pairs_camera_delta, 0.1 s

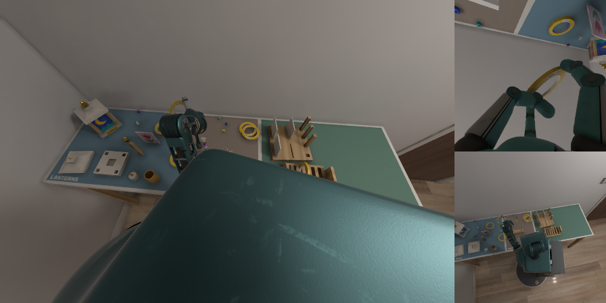R -164 -150 653, -35 -40 85, -87 -19 -45, 90, tips 0 28 104, 57 33 154, -57 33 154. Base. Head -72 61. Camera 740, 0 -48 -88

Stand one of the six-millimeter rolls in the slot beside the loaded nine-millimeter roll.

position x=+45 y=-17 z=-17 rotation rx=+1.5 ry=+8.2 rz=-1.6 grip=-15 thumb thumb_x=+0 thumb_y=+0 thumb_z=+0 index index_x=-17 index_y=-10 index_z=+1 middle middle_x=+18 middle_y=-10 middle_z=+1 | base forward=+0 left=+0 turn_left=+0.0
